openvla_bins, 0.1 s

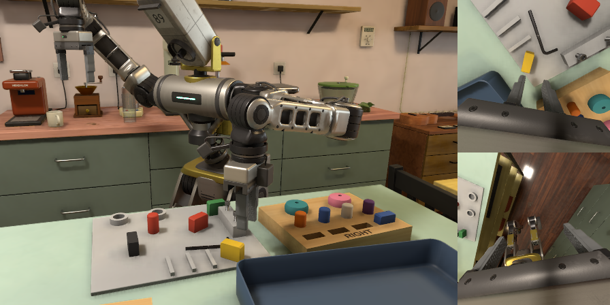R -423 -211 1050, -1 96 27, -83 -16 54, 110. L 35 128 728, -1 96 27, 45 -24 86, 32. Base. Camera 408, 1 -96 -27

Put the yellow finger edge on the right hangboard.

128 128 128 128 128 128 255 122 129 126 128 128 128 75 128 128 128
